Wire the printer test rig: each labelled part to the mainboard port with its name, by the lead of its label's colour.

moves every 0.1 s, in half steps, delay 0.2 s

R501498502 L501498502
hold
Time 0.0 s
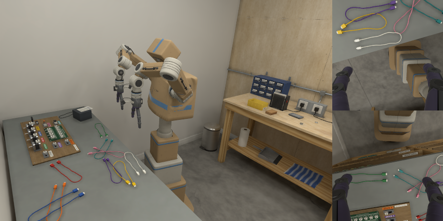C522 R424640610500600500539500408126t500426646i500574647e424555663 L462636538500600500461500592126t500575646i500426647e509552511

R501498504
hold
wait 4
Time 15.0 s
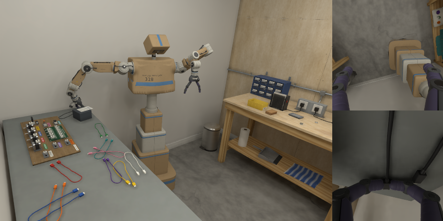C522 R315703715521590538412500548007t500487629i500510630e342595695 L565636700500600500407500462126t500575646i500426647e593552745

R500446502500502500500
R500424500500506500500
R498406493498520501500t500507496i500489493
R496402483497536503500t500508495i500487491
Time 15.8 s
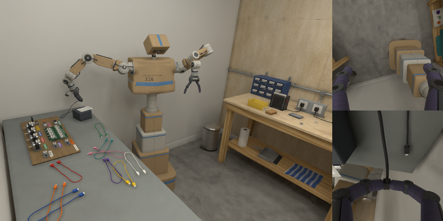C522 R313673709528592527435498576007t500487629i500510630e344574702 L565636700500600500407500462126t500575646i500426647e593552745

R496414466498572500500
R498414467499570496500t500516490i500476483e503490511
R500416467498566493500e502492507
R500416467498566493500e505488505
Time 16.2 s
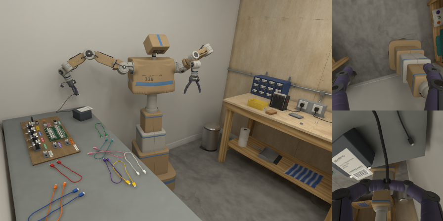C522 R312656701537593508480499598007t500487629i500510630e345569706 L565636700500600500407500462126t500575646i500426647e593552745

R502416467498566491500e506486501
R501414469497564489500e506488500
R503418472497556489500e507486498
R503428478499546489500e507486496
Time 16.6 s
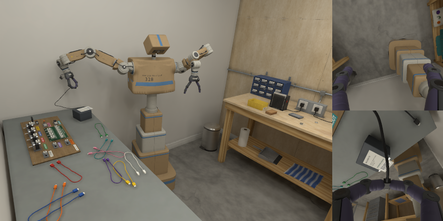C522 R312639693541590488527501596006t500487629i500510630e346566708 L565636700500600500407500462126t500575646i500426647e593552745

R503446486498532491500e505492495
R501468494499516496500
R502482500499506498500t500514491i500477484
Rt500511494i500482489
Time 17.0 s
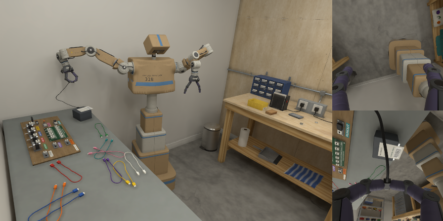C522 R312627688541588477550500587006t500487629i500510630e348563707 L565636700500600500407500462126t500575646i500426647e593552745

Rt500507497i500487493
R501498504i500488493
Rt500507496
hold
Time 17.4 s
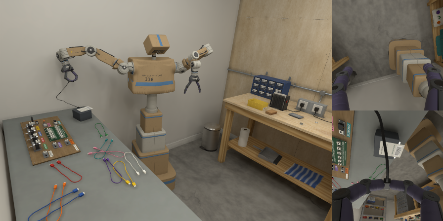C522 R312627689542588476550500586006t500487630i500510630e348563707 L564636700500600500407500462126t500575646i500426647e593552745

R501496502 L501496502
R501486502e502478517 L501486502e511504490
R501470504e505454530 L501472502e518500486
R503454505i500487492e507440531 L503458505e518492484
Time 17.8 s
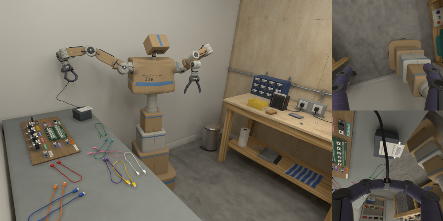C522 R312626688542588476550500587007t500487630i500510630e348562708 L564635700500600500407500462126t500575646i500426647e593552745

R503446505i500488493e509440523 L503448505e512484484
R501444502e508444516 L501444502e508478485
R500448502e505448514 L500448502e505472487
R500456502e501452511 L500458502e504468491
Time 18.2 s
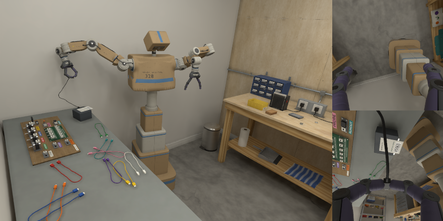C522 R313616689542588476550500587007t500487630i500510630e350549713 L565625700500600500407500462126t500575646i500426647e597549742

R501452502e501450511 L501454502e501460494
R501452504e503450511 L501454504e499456498
R501452504e502452509 L501454504e498456500
R503454505e502454509 L501456504e499456498
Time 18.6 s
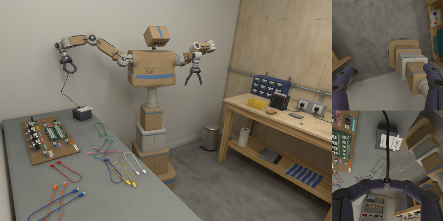C522 R312606688542588476550500587007t500487630i500510630e350539715 L565616700500600500407500462126t500575646i500426647e597541742

R503460505e500456508 L501462502e501460496
R501474502e500466510 L501476502e501470494
hold
hold
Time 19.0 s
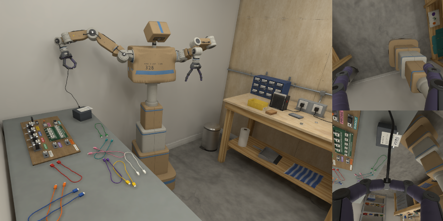C522 R312599689542588476550500586007t500487630i500510630e350530717 L564608700500600500407500462126t500575646i500426647e598533741

hold
hold
hold
R496502501501500504500
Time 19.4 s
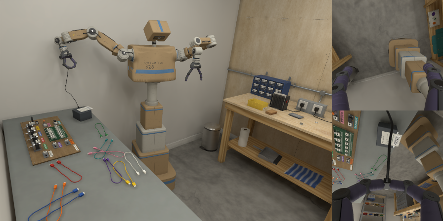C522 R312599688542588476550500586007t500487630i500510630e350529718 L564608700500600500407500462126t500575646i500426647e598533741

R486512497502502509500
R472530489502504515500
R456546479503508519500
R442560467506512526500t500508496i500486492
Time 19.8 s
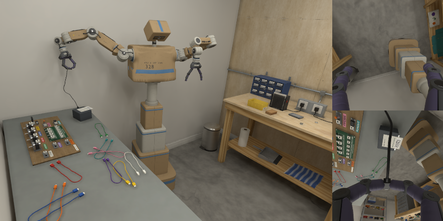C522 R309602687536590477551502586007t500487630i500510630e350530717 L565608700500600500407500462126t500575646i500426647e598533741

R432566458507518531500t500510495i500484490
R428570449506524534500t500511493i500482487
R429568439505524536500t500513492i500479486
R432564432504518540500t500514491i500477484
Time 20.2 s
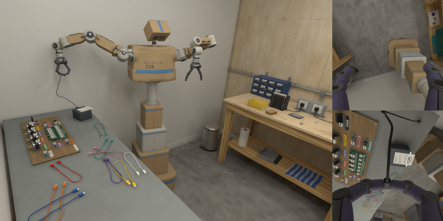C522 R295617678516596478560509580006t500487630i500510630e346538712 L564608700500600500407500462126t500575646i500426647e598533741

R436564424504510542500t500516489i500475481
R442560418503498546500
R447560415504490548500
R457556415506484551500
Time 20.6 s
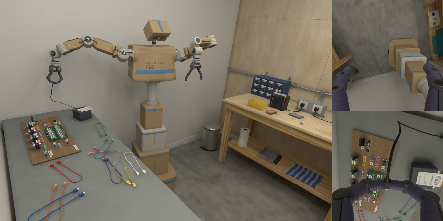C522 R281631662487597481561523576006t500487630i500510631e344547701 L565608700500600500407500462126t500575646i500426647e598533741

R467554418506480549500
R479552420508476549500
R489550427508472551500
R501548436508468549500
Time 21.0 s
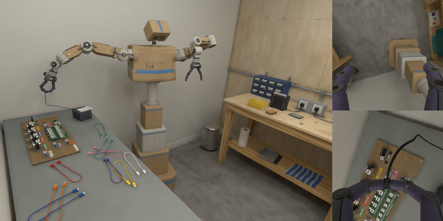C522 R273643644458589482539536584006t500487630i500510631e345557689 L565608700500600500407500462126t500575646i500426647e598533741

R510544443509464548500
R519544449511460548500
R528542453513456547500
R537540458516454545500
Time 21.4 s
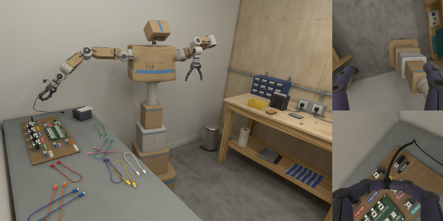C522 R273652631435572474504537593006t500487630i500510631e345567685 L565608700500600500407500462126t500575646i500426647e598533741

R549544461518454544500
R562552468520454544500
R570558474519456542500
R574568485514462536500
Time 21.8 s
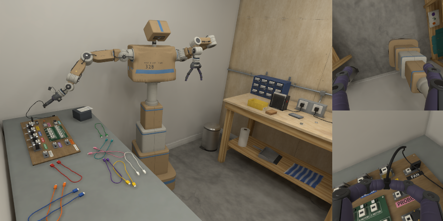C522 R283662622427555460464520591006t500487630i500510631e346579686 L565608700500600500407500462126t500575646i500426647e598533741

R570576491511470530500
R550574498507480520500
R533568502503488511500
R516550502500492506500
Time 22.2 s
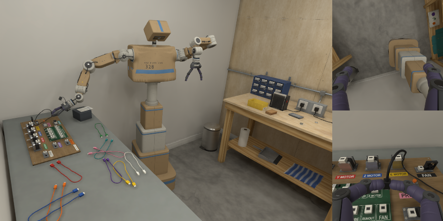C522 R296678619426543449444502583006t500487630i500510631e350597688 L565608700500600500407500462126t500575646i500426647e598533741

R508532502t500512492i500479485
R501512502t500510494i500482488
R501502504t500507496i500488492
hold
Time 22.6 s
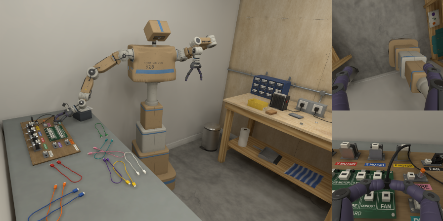C522 R298686619427541446441500581006t500487630i500510631e355607688 L565608700500600500407500462126t500575646i500426647e598533741

hold
hold
hold
hold
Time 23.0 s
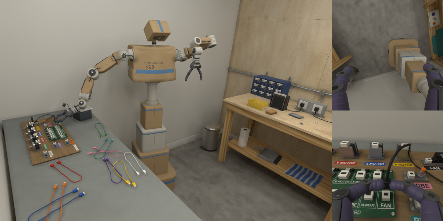C522 R298686619427541446441500581006t500487630i500510630e355607688 L565608700500600500407500462126t500575646i500426647e598533741

R501494502
hold
hold
hold
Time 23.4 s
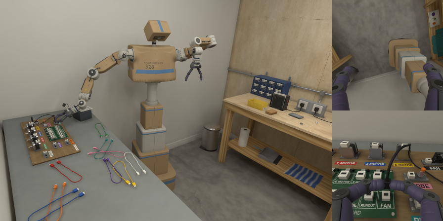C522 R298686619427541446441500581006t500487630i500510630e355607688 L565608700500600500407500462126t500575646i500426647e598533741

R501510502498500500500
R501522502
R503520503498500501500
R503510503
R501504504
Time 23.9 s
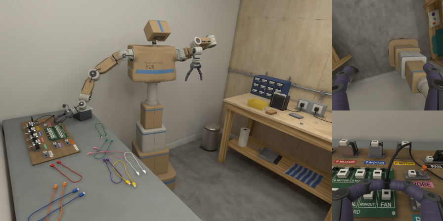C522 R298689619427541446441501581006t500487630i500510630e359612688 L565608700500600500407500462126t500575646i500426647e598533741

R501502504
hold
R501500502
R501502502
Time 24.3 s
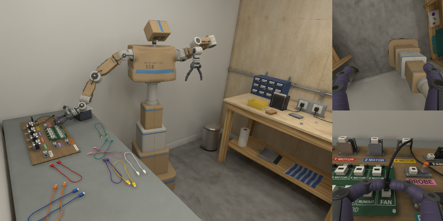C522 R298691619427541446441501581006t500487630i500510630e360614688 L565608700500600500407500462126t500575646i500426647e598533741

R501502502
R501502502500500498500i500486492
R501504502t500509495i500484490
R501506502503500497500t500511494i500482488
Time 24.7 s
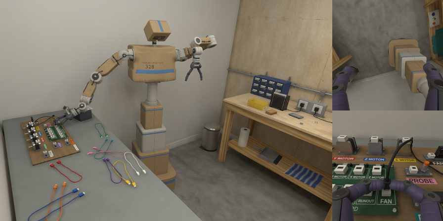C522 R298692619426540446441501581006t500487629i500510630e362615687 L565608700500600500407500462126t500575646i500426647e598533741

R501506502t500513492i500479486
Rt500514491i500477484
Rt500515490i500475482
hold
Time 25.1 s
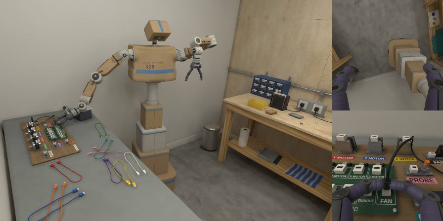C522 R298692619427542446441501581006t500487629i500510630e362615687 L565608700500600500407500462126t500575646i500426647e598533741

R501506502500498498500
hold
hold
R501506502502500499500
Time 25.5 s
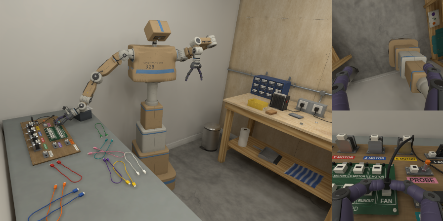C522 R298692619428542446440501580006t500487629i500511630e362615687 L565608700500600500407500462126t500575646i500426647e598533741

R501508502503500497500
R501510502503500497500
R501512502503500495500
R501512502
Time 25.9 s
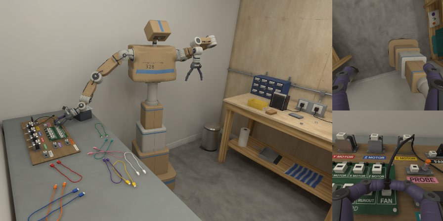C522 R298692619428544446441501580006t500487629i500511630e362614687 L565608700500600500407500462126t500575646i500426647e598533741

R500510502503500497500
R500510502503500495500
R500512502503500495500
hold
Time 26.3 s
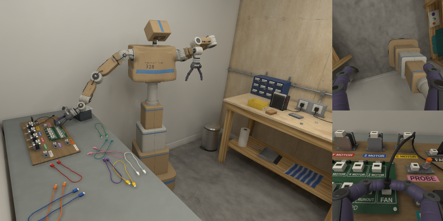C522 R298693619429547447441501581006t500487629i500511630e362614686 L565608700500600500407500462126t500575646i500426647e598533741

hold
R501504504t500512493i500480488
R501496504t500504498i500492497
Rt500499500i500501500
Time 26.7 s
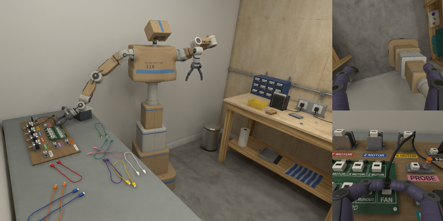C522 R298693619429548448441501581006t500487629i500510630e361613686 L565608700500600500407500462126t500575646i500426647e598533741

R501496504t500497500i500503500
R506492508t500495500i500505500
R512488511t500491501i500510500
R519480515t500493500i500508500
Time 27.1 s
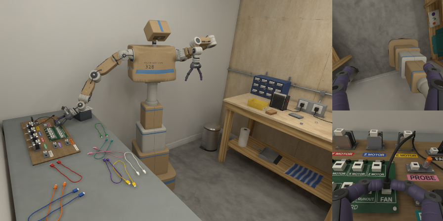C522 R298693619430548448441501581012t500484629i500513630e359611687 L564608700500600500407500462126t500575646i500426647e598533741

R522476518t500497500
R515480514
hold
R501494502
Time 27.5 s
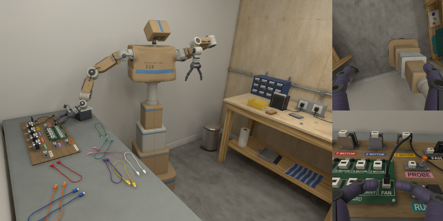C522 R302690622430548448441501581026t500478630i500521630e353605689 L565608700500600500407500462126t500575646i500426647e598533741

hold
R501496502
hold
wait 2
R503498503
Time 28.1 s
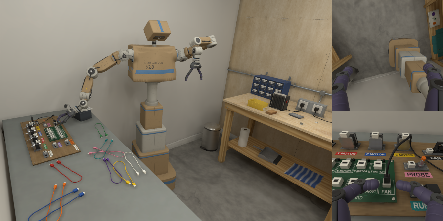C522 R302690622430548448441501581026t500478630i500521630e353605689 L565608700500600500407500462126t500575646i500426647e598533741

hold
R501496502
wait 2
R503488505
R504474507
R500452510498502493500
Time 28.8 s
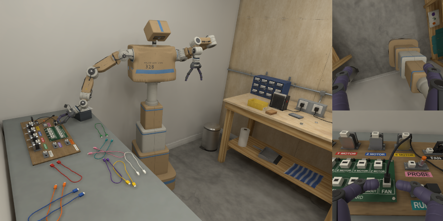C522 R302690622430548448441501581026t500478630i500521630e353604689 L565608700500600500407500462126t500575646i500426647e598533741

R493432513495504488500
R482412514493508480500
R474398512494510474500
R478390505501510471500
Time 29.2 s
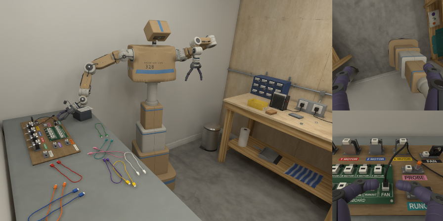C522 R301679623432551448442506582026t500478630i500521630e346587688 L564608700500600500407500462126t500575646i500426647e598533741

R486384499506508475500
R499384489515508481500
R514384479519506488500
R528390470520506495500
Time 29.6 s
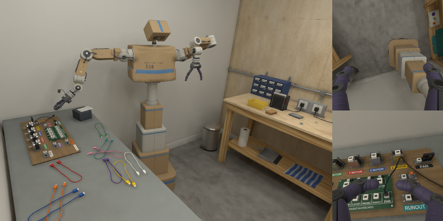C522 R297658623439563452449515585026t500478630i500521630e347559684 L565608700500600500407500462126t500575646i500426647e598533741

R540396463519506499500
R551404459516510502500
R562410458513516505500
R572422458508522508500
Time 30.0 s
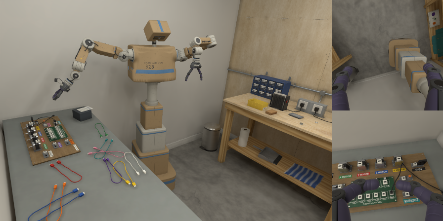C522 R304637616439571463453505588026t500478630i500521630e351548682 L565608700500600500407500462126t500575646i500426647e598533741

R580438460505526512500
R591456459501528515500
R599470459496530517500e639488388
R588480468494524515500e629500412
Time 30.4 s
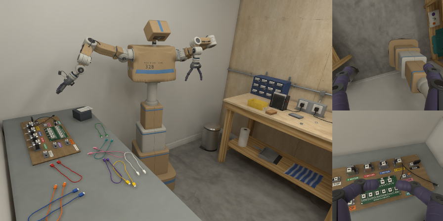C522 R318622607430567477467498594026t500478630i500521630e365546665 L564608700500600500407500462126t500575646i500426647e598533741

R571482479493518513500
R543484492494512507500
R521486499497508503500
R508490502
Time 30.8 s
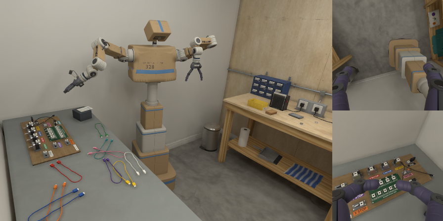C522 R335618601420559486482500598026t500478630i500521630e385546653 L565608699500600500407500462126t500575646i500426647e598533741

hold
hold
hold
hold
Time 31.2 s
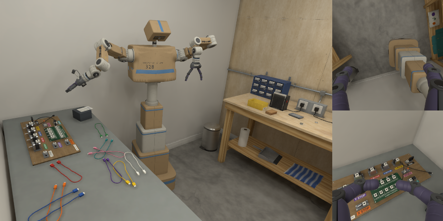C522 R337617600420558488485500599026t500478630i500521630e387546652 L565608700500600500407500462126t500575646i500426647e598533741

hold
R499494506
hold
R499496506
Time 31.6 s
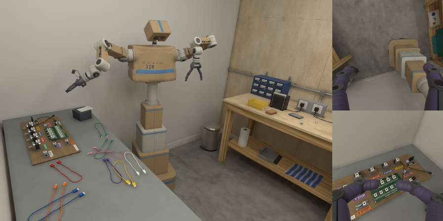C522 R337617600420558488485500599026t500478630i500521630e387546652 L565608700500600500407500462126t500575646i500426647e598533741

hold
R501496504
hold
B502495503
B507485510
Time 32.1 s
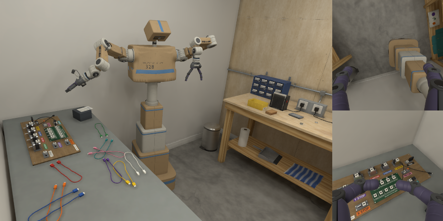C522 R336617601420558488485500599026t500478630i500521630e387546652 L565608700500600500407500462126t500575646i500426647e598533741

B514473518
B520463524
B525453530
R495502497500500500500 B528447534
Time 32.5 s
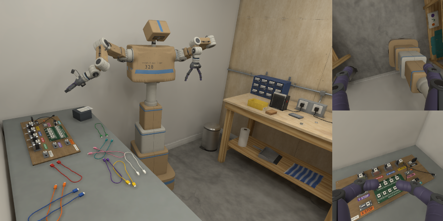C522 R337616590420558484481500598026t500478630i500521630e384546639 L562608697500600500409499459126t500575646i500426647e590533738

B530444536
B531442538
B529445536
B528447535
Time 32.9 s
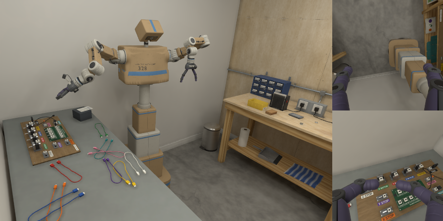C522 R337617556422558477471500596026t500478630i500521630e379546611 L549608685500600500413500450126t500575646i500426647e575533730

B525453530
B520462524
B514473517
B508485510
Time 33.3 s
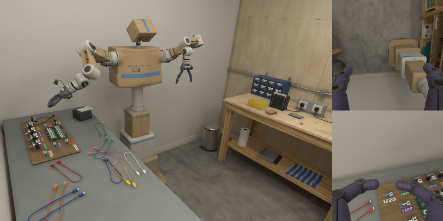C522 R341617526425558470463500593026t500478630i500521630e378545586 L540608674500600500418500442126t500575646i500426647e562533723

hold
hold
hold
hold
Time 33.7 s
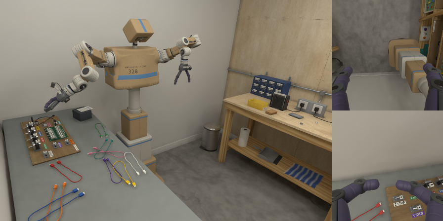C522 R343617518425558467460500592026t500478630i500521630e378545581 L538608672500600500420500440126t500575646i500426647e560533722

hold
hold
R499496504
hold
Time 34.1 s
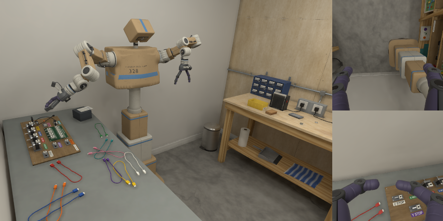C522 R342617518425558468460500592026t500478630i500521630e378546581 L538608671500600500420500440126t500575646i500426647e560533720

hold
hold
hold
R500504502e511506499 L500504502e499506496
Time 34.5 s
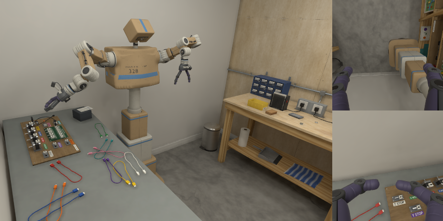C522 R342617519425558468460500592026t500478630i500521630e378546581 L538608672500600500420500440126t500575646i500426647e560533720

R501514504e515514499 L499514504e499518496
R500524506e516526500 L501528504e499530496
R501534504e516536500 L501538504e501540496
R501544504e517544498 L501546504e501546494
